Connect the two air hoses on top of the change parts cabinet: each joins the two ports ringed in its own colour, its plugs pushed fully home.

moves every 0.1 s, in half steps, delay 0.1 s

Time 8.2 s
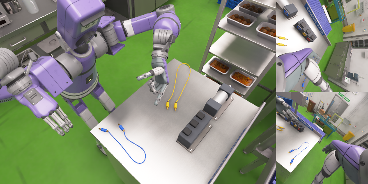C554 R429637321500600500578500438096t515488623i521606624m504606625r487607622e345626331 L508646350437517425436434538072t515512623i516394624m506456574r490460567e532642468

L587562550533498415500e495496520
L586550552533496427500e496500519
L581536551532496433500e497502517
L573526549530494444500e498504511
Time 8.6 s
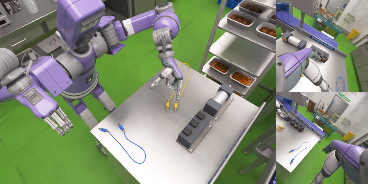C554 R429637321500600500578500438096t515488623i521606624m504606625r487607622e345626331 L527660361462565434407473526072t515512623i516394624m506456574r490460567e531642472

L565514544525494452500
L556510539523494460500
L545506535519494467500
L532502528516494477500
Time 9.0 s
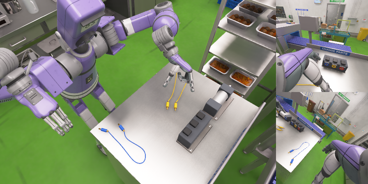C554 R429637321500600500578500438096t515488623i521606624m504606625r487607622e345626331 L541664371489584447402500520072t515512623i516394624m506456574r490460567e530642475

L522500517511496485500
L513500510507498492500
hold
hold
